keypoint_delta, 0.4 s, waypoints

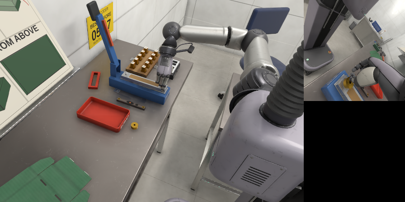R 105 562 677, 0 100 -1, -22 -1 -98, 0, tips 13 42 98, 13 63 105, 6 37 62, -9 34 56. Base. Camera 645, 7 69 72, 99 -10 0

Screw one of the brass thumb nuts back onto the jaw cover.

R500495503510501553487501453t486444501m500500500r500500499 B500500500
